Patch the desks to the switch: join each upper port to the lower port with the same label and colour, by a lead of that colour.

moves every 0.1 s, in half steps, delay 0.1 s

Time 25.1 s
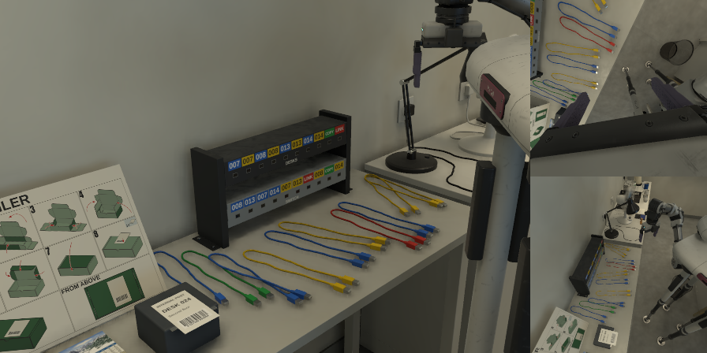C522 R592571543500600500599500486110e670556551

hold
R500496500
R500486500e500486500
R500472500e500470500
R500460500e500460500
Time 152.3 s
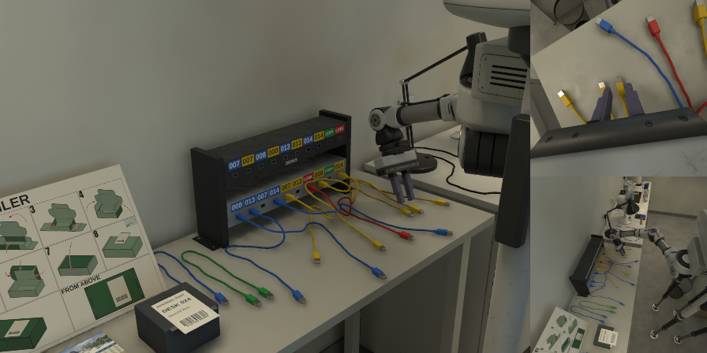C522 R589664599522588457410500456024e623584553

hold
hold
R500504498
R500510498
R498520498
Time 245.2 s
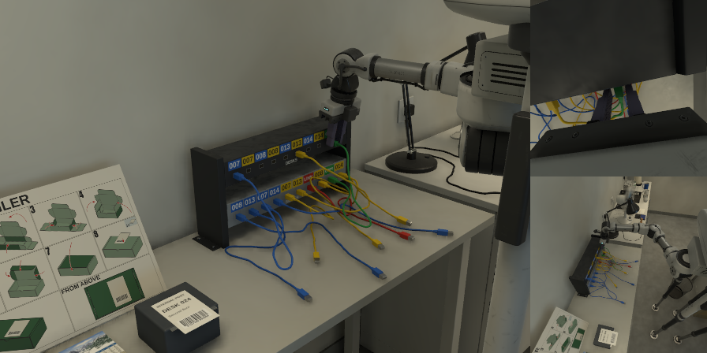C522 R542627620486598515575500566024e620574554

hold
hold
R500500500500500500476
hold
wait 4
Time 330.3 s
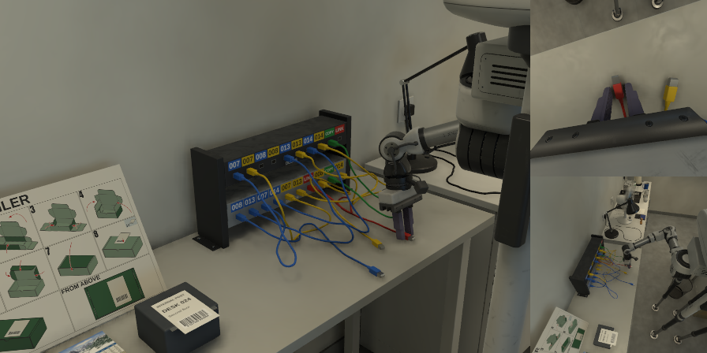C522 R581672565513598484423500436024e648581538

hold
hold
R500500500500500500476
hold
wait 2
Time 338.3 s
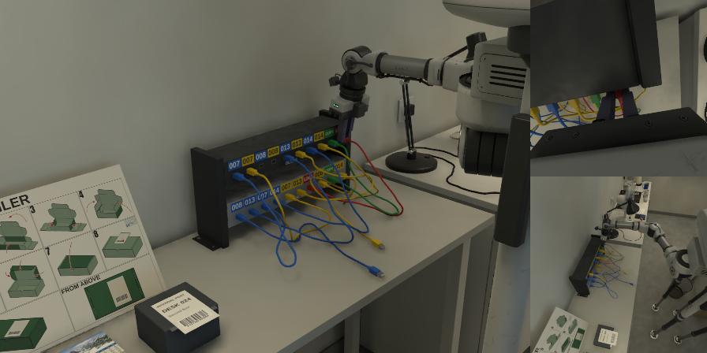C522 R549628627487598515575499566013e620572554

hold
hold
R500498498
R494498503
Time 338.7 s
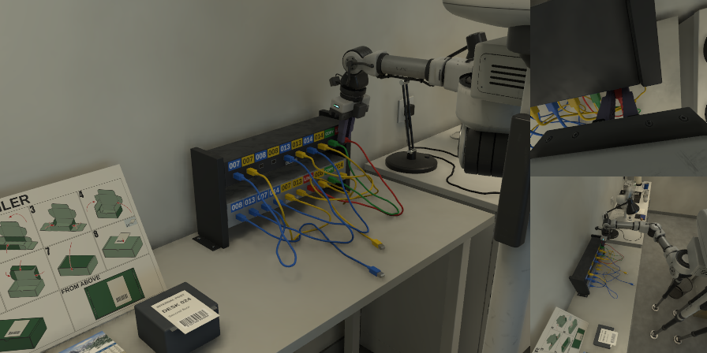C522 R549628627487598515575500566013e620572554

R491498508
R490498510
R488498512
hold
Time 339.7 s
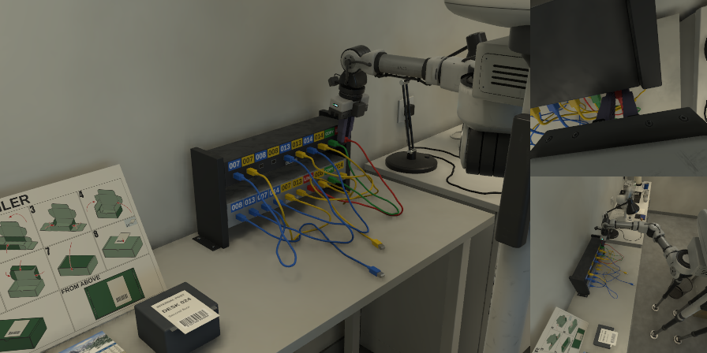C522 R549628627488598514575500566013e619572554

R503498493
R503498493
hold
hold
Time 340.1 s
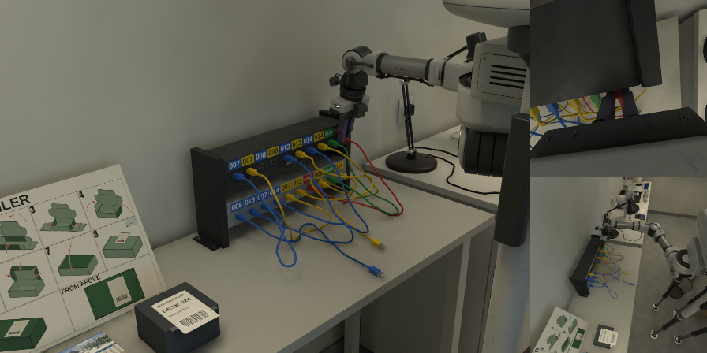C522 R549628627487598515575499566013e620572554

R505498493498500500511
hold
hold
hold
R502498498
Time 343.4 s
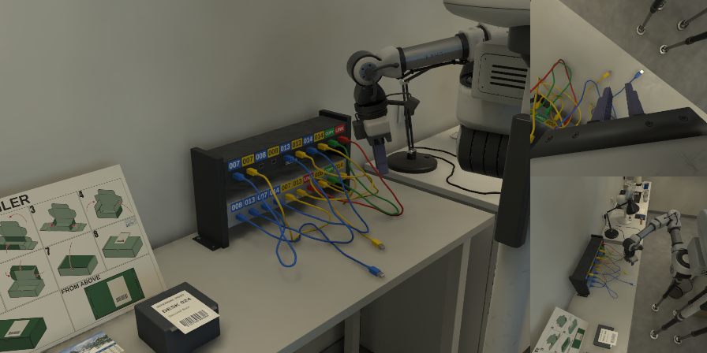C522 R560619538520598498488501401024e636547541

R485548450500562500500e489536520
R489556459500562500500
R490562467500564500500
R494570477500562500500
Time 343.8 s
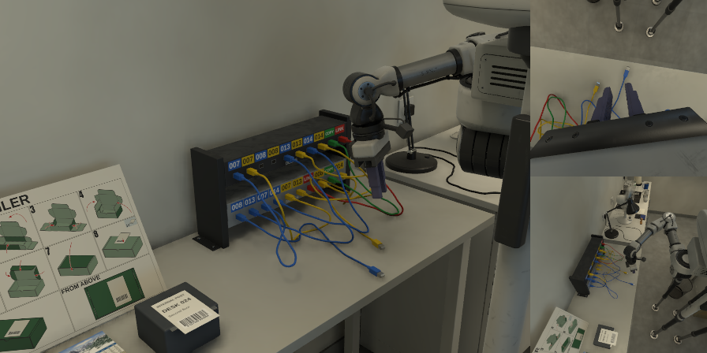C522 R557629528517598489445500417024e634553544

R497580484500558500500
R498588490500546500500
R497596494500524502500
R498588498
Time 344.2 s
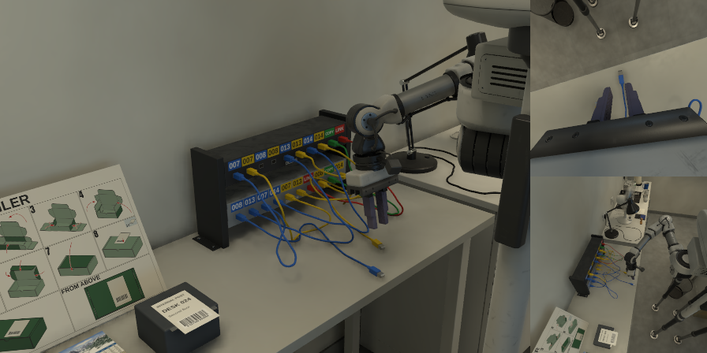C522 R556647525512598483418500443024e633562547

R500568500e492546512
R500548500
R502534500
R500524500
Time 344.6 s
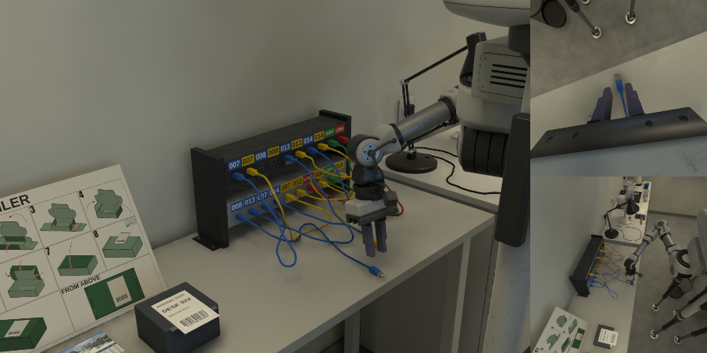C522 R556661524511598483417500444024e631570549

R500518502
R500512502
R500504500
hold
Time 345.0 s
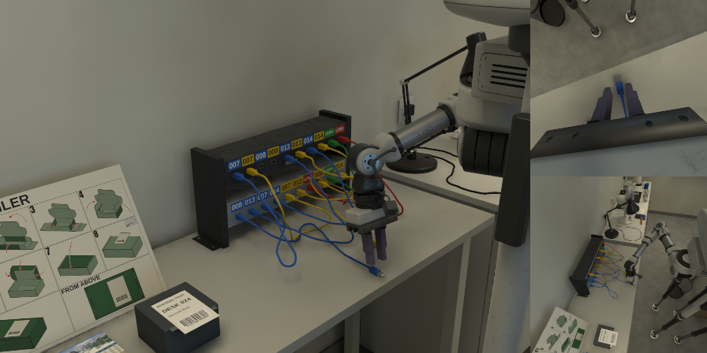C522 R556665524511598483417500444024e631571550

hold
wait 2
R498504502500502498500
R498510502
R496518503500502500500
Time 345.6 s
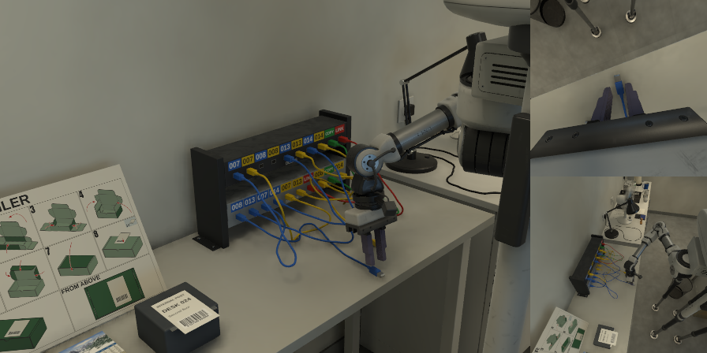C522 R556666525512598483417500445024e630572550

R497522505
R499522504
R500520502
R500514500
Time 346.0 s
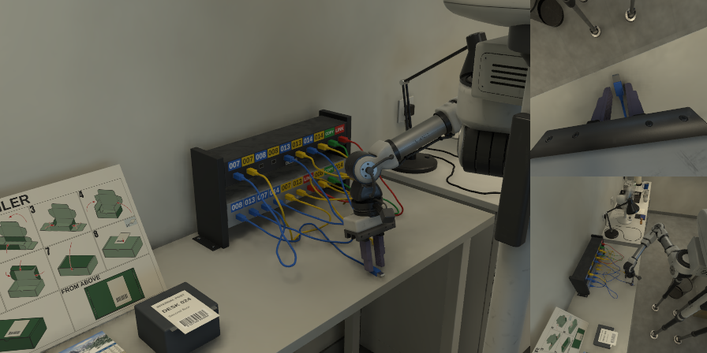C522 R555670525512598483416500445024e629575551

R500508500
R500504500
hold
hold
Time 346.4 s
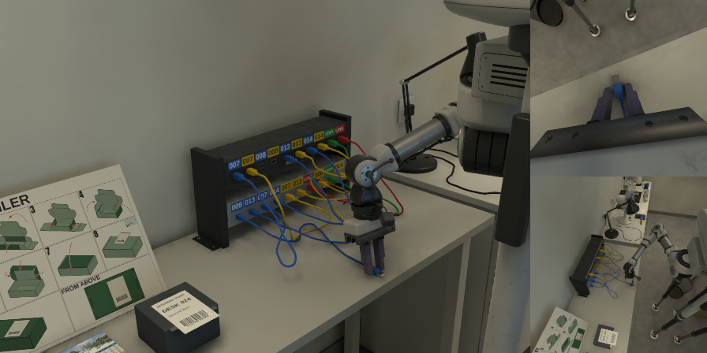C522 R555671525511598483416500445024e629576551

hold
hold
R500500500500500500476
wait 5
R498490500
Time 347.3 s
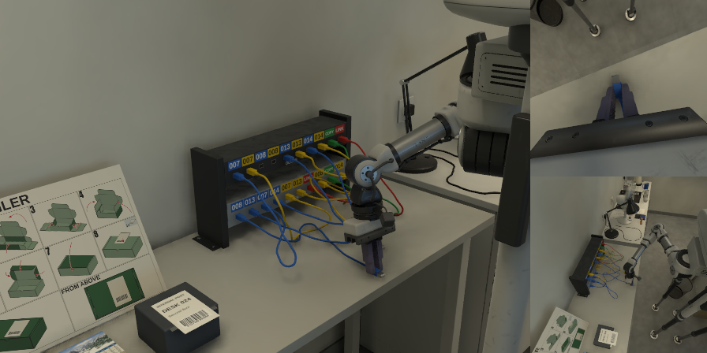C522 R555671525511598483416500445013e629576551

R496470503
R491442506
R483414509
R478396516500498500500e499446494
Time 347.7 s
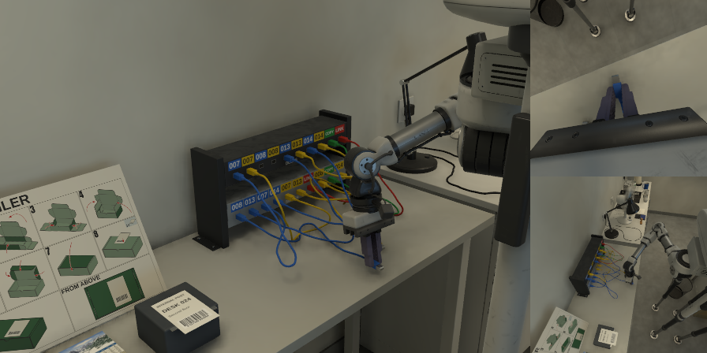C522 R554662526511598483417500445013e629568550

R471390521500492500500e491444495
R469400520498476500500e478454500
R472424517498456498500
R478444516500442498500
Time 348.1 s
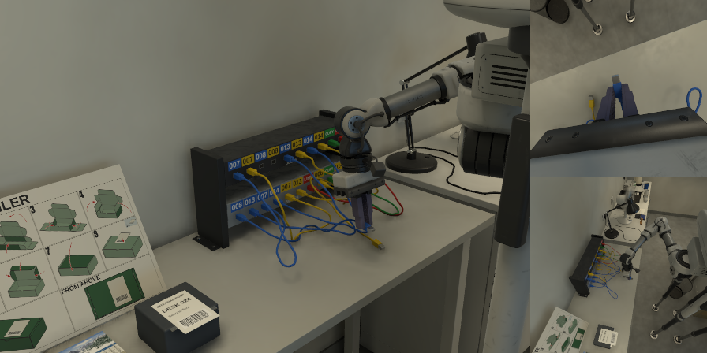C522 R548639531515598485428500431013e625558550

R480456516500436500500
R480460514500436500500
R482462515500436500500
R482462515500436500500
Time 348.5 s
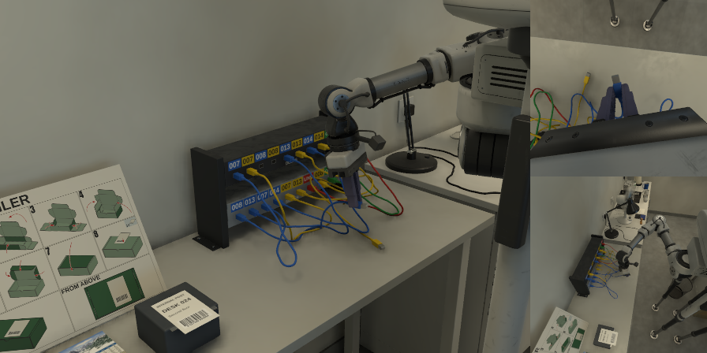C522 R543630534520598493468500405013e619554551

R482462515500436500500
R481462518500436500500
R483464519500436500500
R483464519500436500500
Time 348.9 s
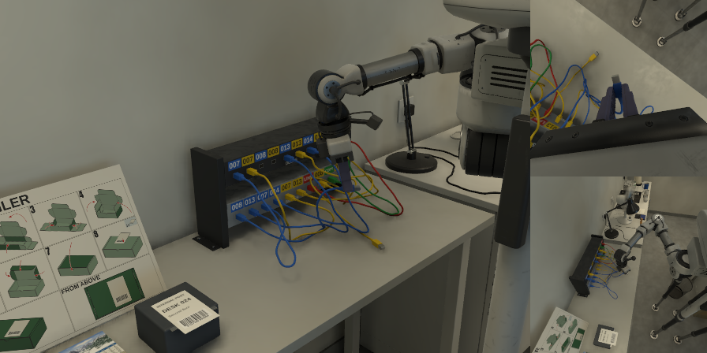C522 R540623537521598502509500400013e615552552

R481466521500436500500
R480470524500436500500
R474478527500436500500
R470484527500436500500
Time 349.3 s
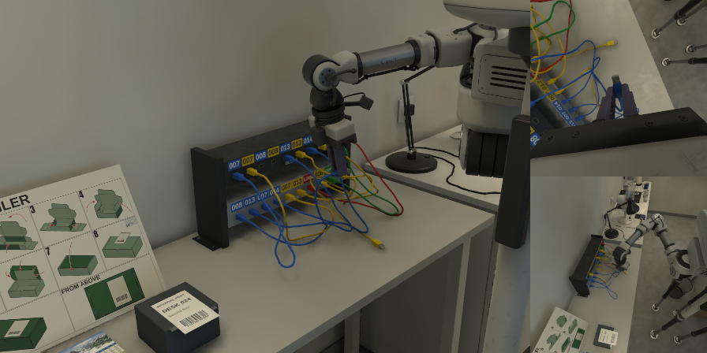C522 R536616542517598511554500416013e613551552

R466492528500436500500
R464498527500436500500
R464502527500436500500
R464504527500434500500
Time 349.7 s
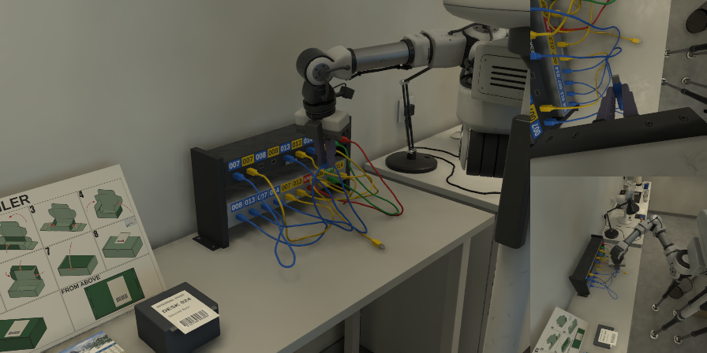C522 R528614548511598518587500451013e610554554

R464506527500434500500
R464508525500436500500
R466510524500436500500
R466514526500436500500
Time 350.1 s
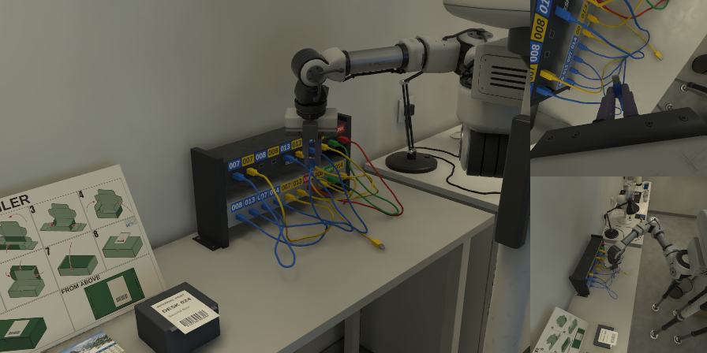C522 R521616554501598521600499497013e609558555

R466516526500436500500
R466516526500436500500
R462520529500436502500
R459526533500444502500
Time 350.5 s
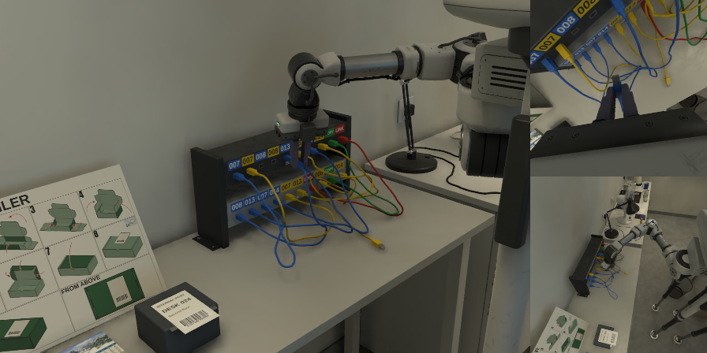C522 R513619560492598519590499544013e607563556

R454534540500460500500
R457532542502476500500
R464524537
R475512529500498500500
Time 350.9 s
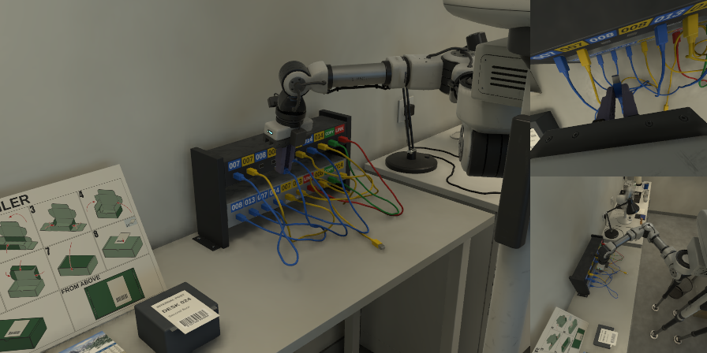C522 R504626568487598516576500566013e601568558

R481504521
R486502515
R490500512e490508502
hold
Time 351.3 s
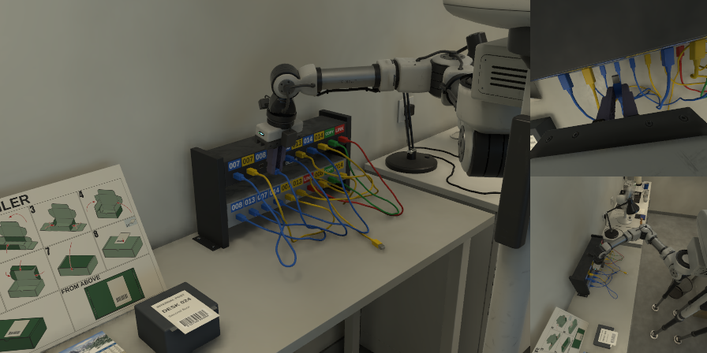C522 R500627572487598515575500566013e597569558

R498500502
hold
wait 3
R497498505500498500500
R491498508500496500500
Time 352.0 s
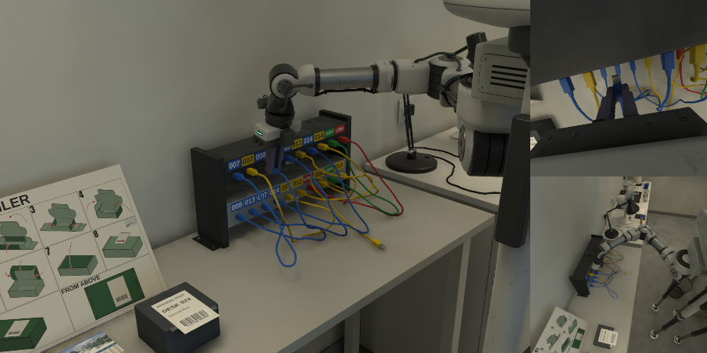C522 R500627573487598515575500566013e597569558

R489498508
R491500508
R495500509
R495500507
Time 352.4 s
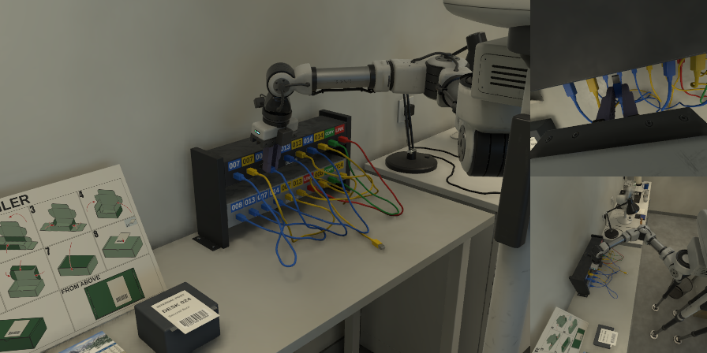C522 R498627575487598515574500567013e595569559

R495500507
R495500507
R493500507
R493498507
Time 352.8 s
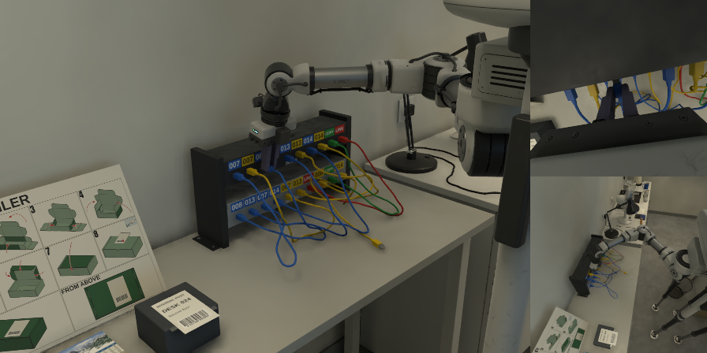C522 R497627576487598515574500567013e594570559

R495498505
hold
hold
hold
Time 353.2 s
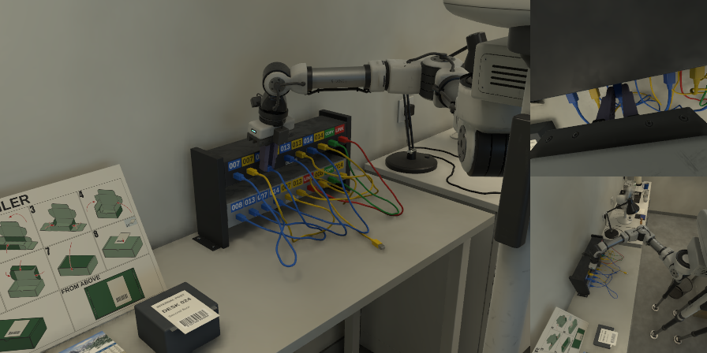C522 R496627577487598515574500567013e593570559

R493498509
R487498517
R483498519
R483498519
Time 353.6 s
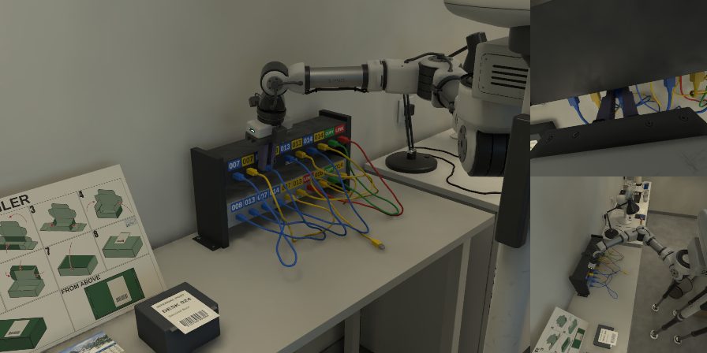C522 R495627578488598514574500567013e591570559

hold
R483500519
hold
hold
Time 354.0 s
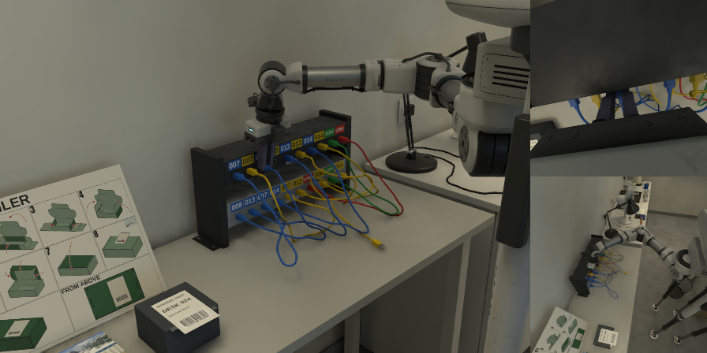C522 R495627578489599513574499567013e590570559

hold
R490500512
R497500505
R498498502
R500498500
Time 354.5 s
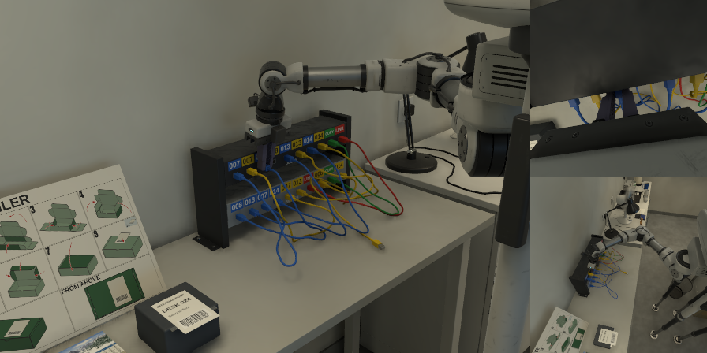C522 R495627578488598514574500567013e591570559

hold
R500498500
hold
hold
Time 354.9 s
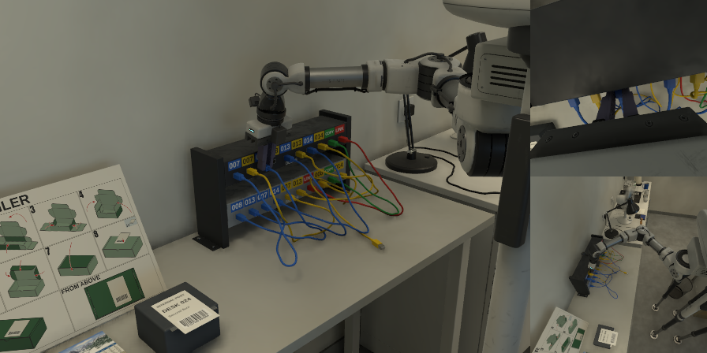C522 R495627578487598515574500567013e592570559

R500498500500500502511
hold
hold
hold
hold
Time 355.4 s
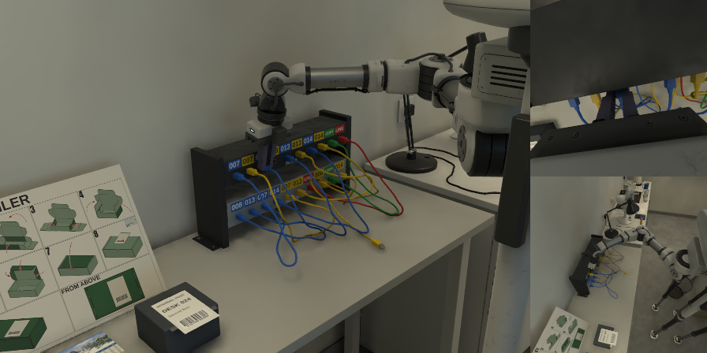C522 R495627578486598515574500567023e592570559

hold
R504492497
R508476490
R523460478500502500500
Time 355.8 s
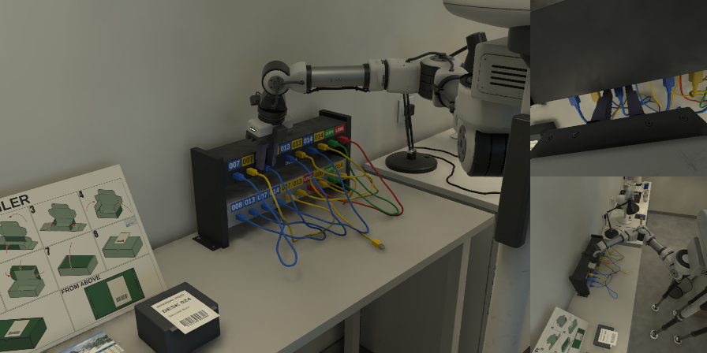C522 R496625578486598515574500567024e593568559

R546448460500510498500
R561450453500526498500
R562462459500546500500
R558478470500558500500
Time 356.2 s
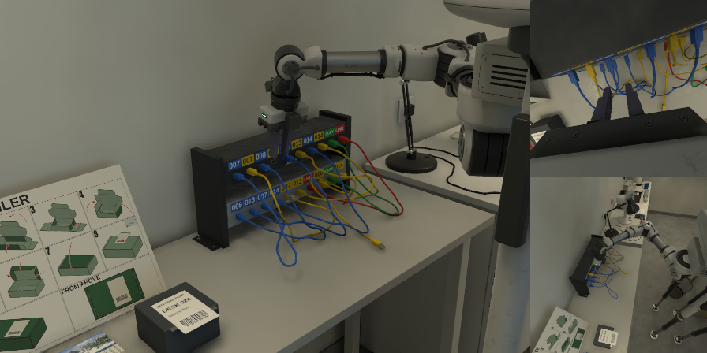C522 R507615569489598518586500552024e603561557

R553486479498564500500e529486493
R552490485498566500500
R553492491500566500500
R552494495500564500500
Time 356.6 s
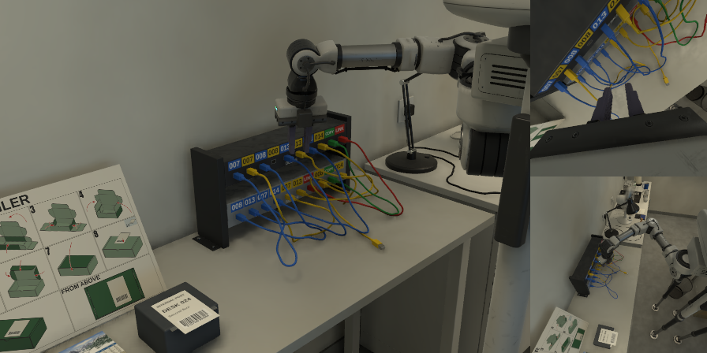C522 R518612565498598521600500506024e609557555

R552494497498564500500
R553496499498566498500
R555498501500566498500
R555500501500564500500
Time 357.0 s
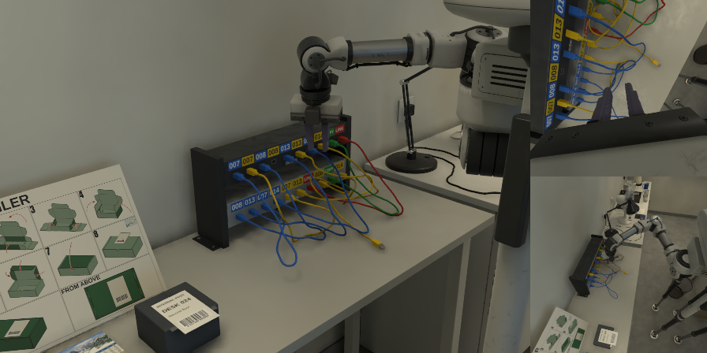C522 R531611565510598518588500453024e615554553

R553502503500564500500
R553502501500566500500
R553504499500566500500
R554506497500564500500
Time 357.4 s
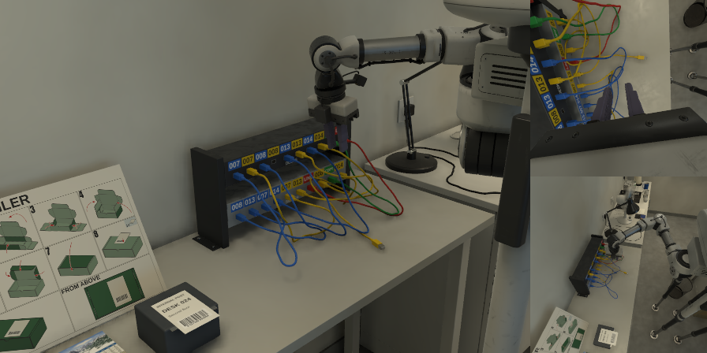C522 R542612565516598513560500420024e622552550

R554506493500564500500
R551510487500564500500
R548514484500564500500
R544522482500566500500
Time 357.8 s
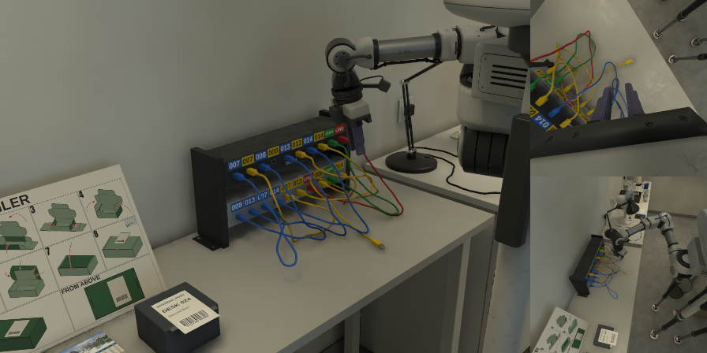C522 R553614562520598504517501401024e629551546

R539530481498566500500
R531538482498564500500
R524544484500564500500
R518548489500564500500
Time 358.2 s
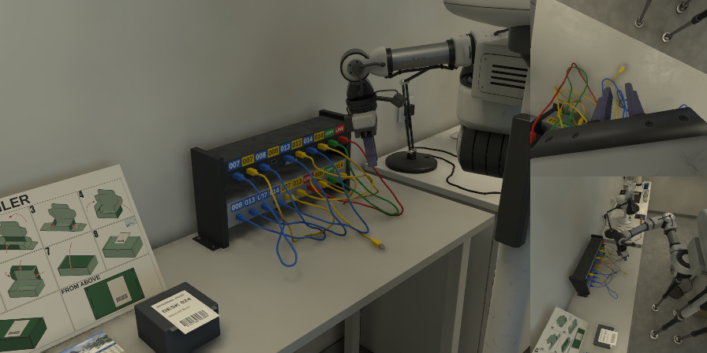C522 R560623558519598492462500407024e635553543

R513550492500564500500
R509552494500566500500
R505554495500566500500e512532500
R506556497500564500500
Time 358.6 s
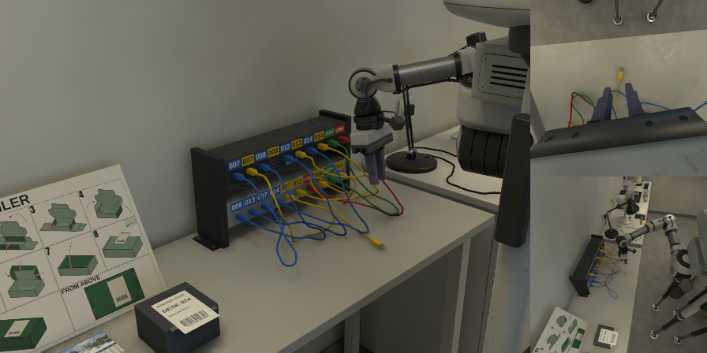C522 R562633557514598485427500432024e639558543

R504562499500562500500
R504574499500550500500
R502592500500528500500
R502590500502512500500
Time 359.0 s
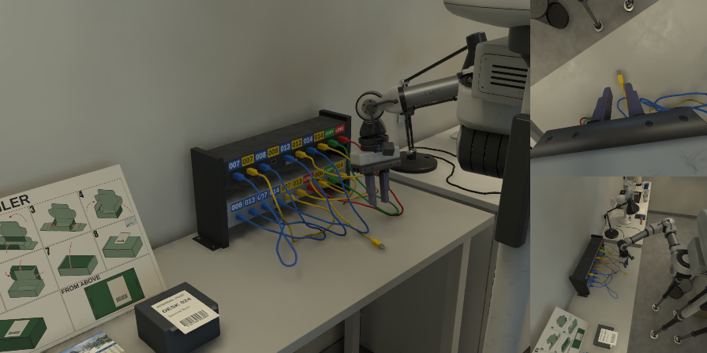C522 R562650557508598480408500461024e640566543

R500572500
R500550500
R500534500
R500524500
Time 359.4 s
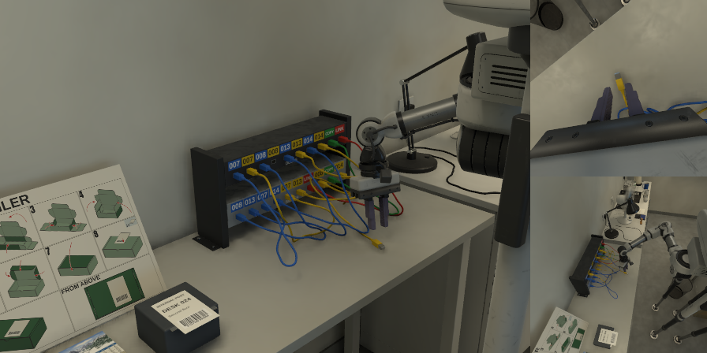C522 R562662556508598481407500463024e639573545

R500518500
R500512500
hold
hold
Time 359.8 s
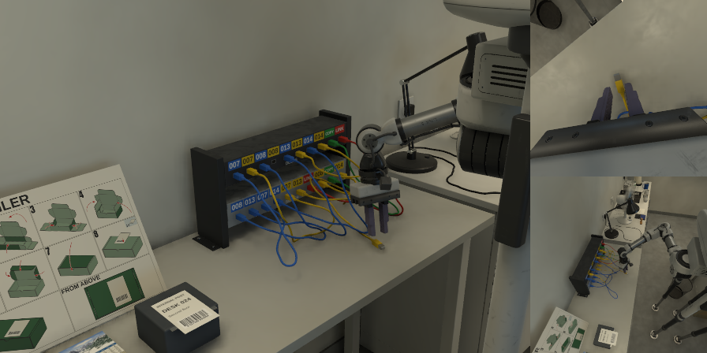C522 R562665556508598481407500463024e639574545

R500500500
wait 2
R500504500500496500500
R498510500498494500500
R498520502498492500500
R498524502500492500500
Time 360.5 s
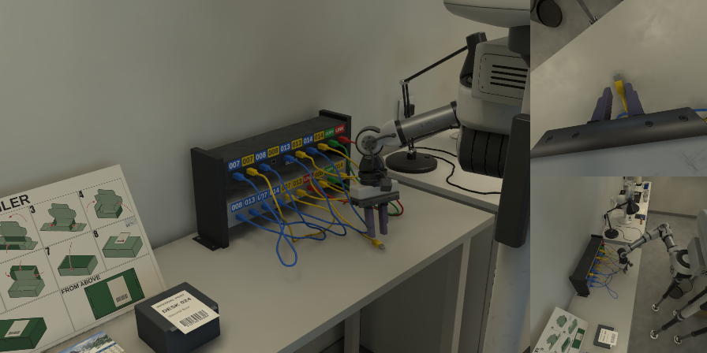C522 R562667557508598480409500459024e638576546

R498522500
R498518500
R500514500
R500510500
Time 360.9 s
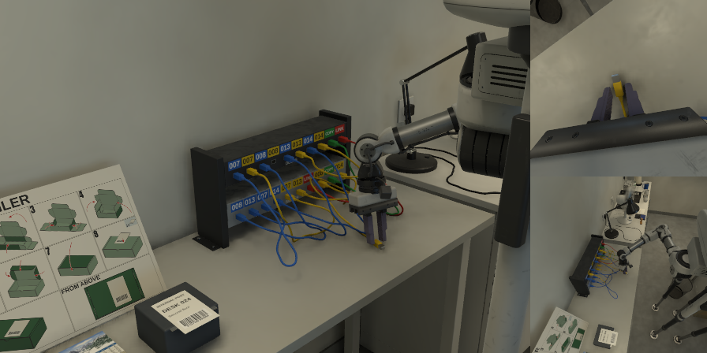C522 R562671557509598481410500457024e637578546

hold
hold
hold
hold
hold
R500500500500500500476
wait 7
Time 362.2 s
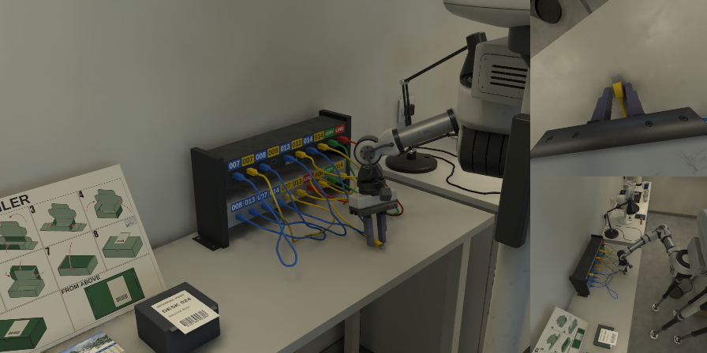C522 R562672557509598481410500457024e636578547

hold
hold
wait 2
R500490502
R499472504
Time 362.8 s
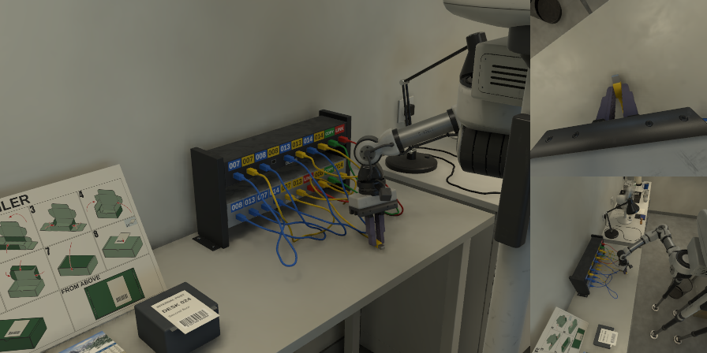C522 R562671557509598481410500457013e637578546

R497444509
R496418513e505462495
R493398519500498500500e501456496
R488390526500492500500
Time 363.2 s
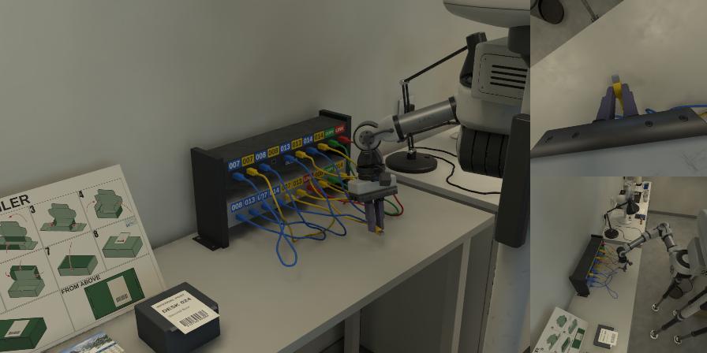C522 R561658559509598481410500457013e638570545

R487400529500478500500
R488424524498458500500
R489446520500444500500
R493458517500438500500
